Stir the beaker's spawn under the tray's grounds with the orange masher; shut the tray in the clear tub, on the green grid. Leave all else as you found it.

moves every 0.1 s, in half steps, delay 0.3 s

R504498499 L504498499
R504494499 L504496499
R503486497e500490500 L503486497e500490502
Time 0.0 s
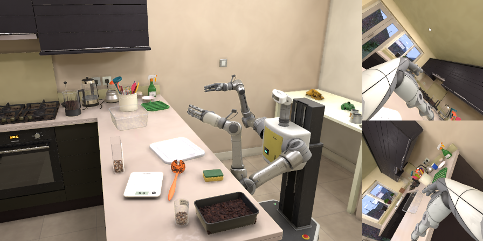C521 R554644818428507431432510572103t509490633i525612635m507613635r489613631e639722841 L521633646448493585578537550104t509510633i525388635m507387635r489387631e583733603

R501474498e500478500 L501476498e500478502
R503464497e500466500 L503464497e500466502
R504454499e498458500 L504456499e498458500
R504444499e497448503 L504444499e496448499
R502444500e497448503 L504444499e496448501
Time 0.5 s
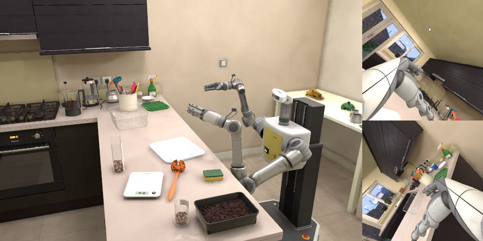C521 R554641818428507431432510572103t509490633i525612635m507613635r489613631e639719841 L521630646448493585578537550104t509510633i525388635m507387635r489387631e583730603

R501452498e498454500 L503452497e498454500
R501458498e500462500 L501460498e500462502
R503458497e500462500 L501460498e500462502
R504458499e500462500 L504458499e500460502
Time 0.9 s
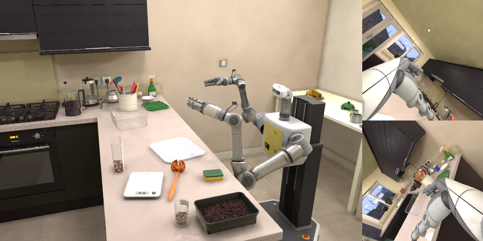C521 R554631818428507431432510572103t509490633i525612635m507613635r489613631e638710842 L521620646448493585578537550104t509510633i525388635m507387635r489387631e582720603

R504454499e500458500 L504454499e500458502
R504454499e500456500 L503454497e500456502
R503454497e500458500 L503456497e500458502
R503456497e500458500 L503456497e500458500
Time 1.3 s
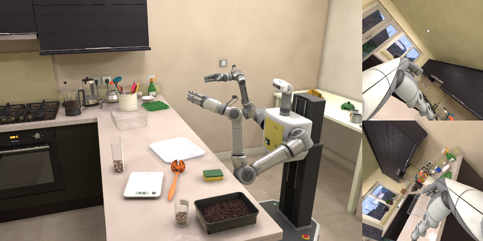C521 R554623818428507431432510572103t509490633i525612635m507613635r489613631e638701841 L521612646448493585578537550104t509510633i525388635m507387635r489387631e582712603

R501456498e500460500 L502458500e500460502
R502456500e500458500 L504456499e500458502
R504454499e500458500 L504454499e500458502
R504452499e500456500 L503452497e500454500
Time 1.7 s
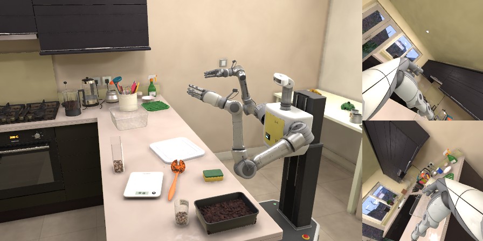C521 R554614818428507431432510572103t509490633i525612635m507613635r489613631e638692841 L521603646448493585578537550104t509510633i525388635m507387635r489387631e582703603

R503452497e500456500 L503454497e500456500
R503454497e500458500 L503456497e500458502
R503454497e500458500 L504454499e500458502
R504458499e501460498 L504458499e502460501
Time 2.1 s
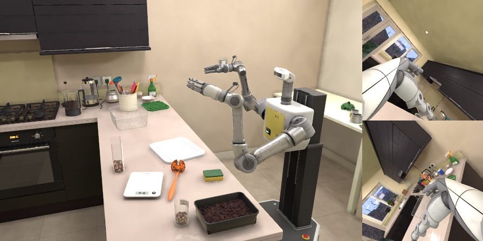C521 R554605818428507431432510572103t509490633i525612635m507613635r489613631e638683841 L521594646448493585578537550104t509510633i525388635m507387635r489387631e582694603

R504466499e503468497 L504466499e505468503
R504478499e503480497 L503478497e503482503
Le500492502
hold
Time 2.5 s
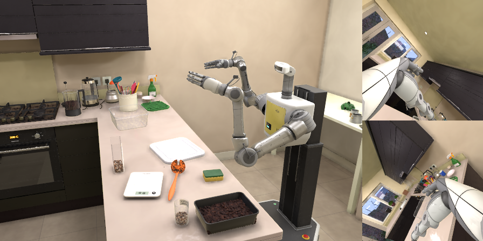C521 R554596818428507431432510572103t509490633i525612635m507613635r489613631e638674841 L521585646448493585578537550104t509510633i525388635m507387635r489387631e582685603

hold
hold
hold
B501501501
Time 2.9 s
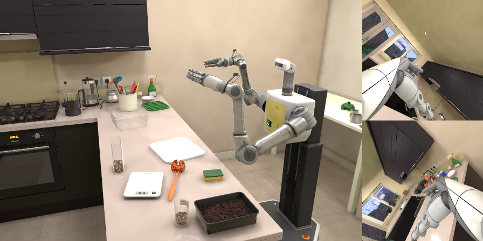C521 R554594818428507431432510572103t509490633i525612635m507613635r489613631e639672841 L521583646448493585578537550104t509510633i525388635m507387635r489387631e583683603

R503496497 B505508509
B512519524
B521533540
B527543553
B531551561
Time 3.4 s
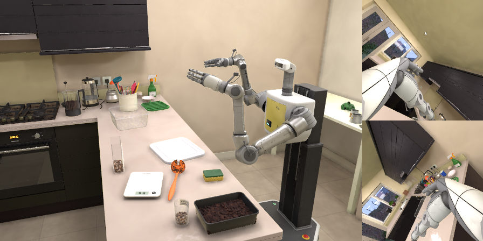C521 R553594817428507431431511572103t509490633i525612635m507613635r489613631e637672840 L521582645448493585578537551104t509510633i525388635m507387635r489387631e583683601

B532553564
B531551561
B527545554
B521535543
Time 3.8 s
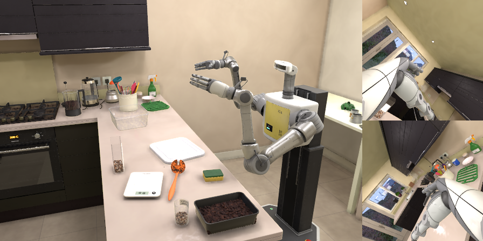C521 R532594779439507421422510562103t509490633i525612635m507613635r489613631e612671816 L523583604436493577570536561104t509510633i525388635m507387635r489387631e592683571

B514522529
B506509513
hold
hold
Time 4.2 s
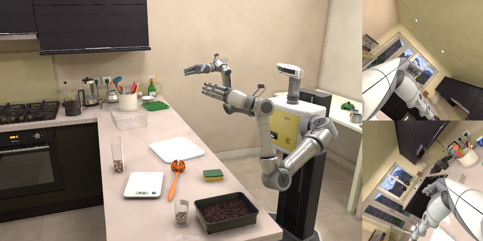C521 R515594735451507413414510549103t509490633i525612635m507613635r489613631e590672784 L534583561426493566560536571104t509510633i525388635m507387635r489387631e606682540

hold
hold
hold
hold
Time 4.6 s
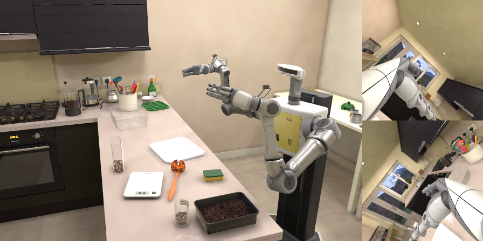C521 R514594732453507412412510547103t509490633i525612635m507613635r489613631e587672779 L537582558424493565558537572104t509510633i525388635m507387635r489387631e609682536

hold
hold
hold
L503500495
